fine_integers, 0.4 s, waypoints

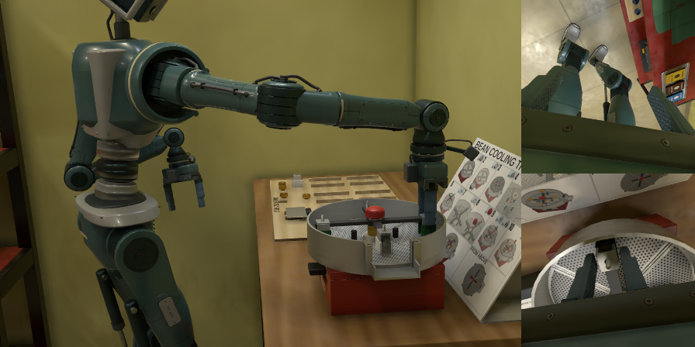R 421 -627 157, 0 -1 -100, -50 -87 1, 31. L 227 156 37, 0 -24 -97, 44 -87 22, 110. Base. Camera -457 -1440 549, 50 83 -24, 85 -52 -5
42092,-62714,15719,30280,-8063,-46,3075,22718,15593,3676,28306,6540,-769,11000,0,0,0

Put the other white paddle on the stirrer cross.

42091,-62643,17523,30282,-8063,-45,3056,22716,15591,3672,28306,6540,-770,11000,2,1,0
